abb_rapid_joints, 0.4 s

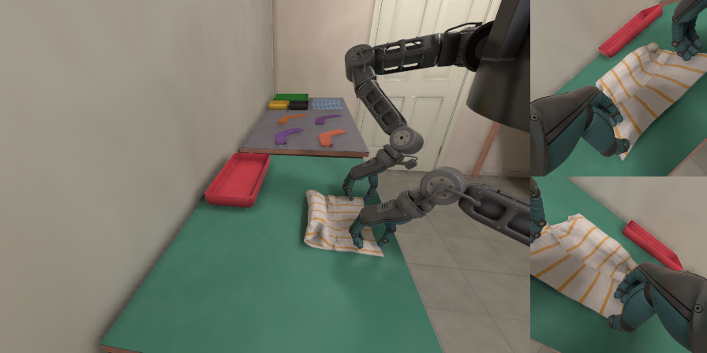R joints 85 14 -129 123 -151 82 -50, 343 -13 27, 0 0 -100, 100 -1 0, 32, tips 15 23 125, 21 71 126, 4 70 126, -12 71 122. L joints -25 34 -17 136 5 -66 27, 343 192 27, 0 0 -100, -98 18 0, 32, tips 15 -24 124, 21 -70 125, 4 -71 125, -13 -71 122. Torso joints 360. Camera 508 703 487, 18 -86 -48, -98 -19 -4
T_ROB_R: MoveAbsJ [85.1,14.0,-128.6,123.1,-150.5,82.1,-50.3], vmax, fine, tool0;
T_ROB_R: g_MoveTo 32.1;
T_ROB_R: Set_thumb [15.0,23.2,124.7];
T_ROB_R: Set_index [21.2,70.5,125.6];
T_ROB_R: Set_middle [3.9,70.1,125.7];
T_ROB_R: Set_ring [-12.4,70.9,121.8];
T_ROB_L: MoveAbsJ [-24.7,33.7,-17.5,136.4,4.8,-66.5,27.5], vmax, fine, tool0;
T_ROB_L: g_MoveTo 31.9;
T_ROB_L: Set_thumb [15.0,-23.6,124.1];
T_ROB_L: Set_index [20.6,-70.3,125.3];
T_ROB_L: Set_middle [4.4,-70.7,125.5];
T_ROB_L: Set_ring [-12.5,-70.8,121.7];
Set_torso [360.3];

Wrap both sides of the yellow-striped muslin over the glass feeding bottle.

T_ROB_R: MoveAbsJ [84.9,14.3,-129.0,121.6,-151.0,80.7,-50.8], vmax, fine, tool0;
T_ROB_R: Set_thumb [15.1,23.1,124.8];
T_ROB_R: Set_index [21.2,70.6,125.5];
T_ROB_R: Set_middle [3.9,70.2,125.6];
T_ROB_R: Set_ring [-12.4,71.0,121.8];
T_ROB_L: MoveAbsJ [-23.9,33.4,-17.8,135.2,4.9,-66.0,27.2], vmax, fine, tool0;
T_ROB_L: Set_thumb [15.2,-23.5,124.1];
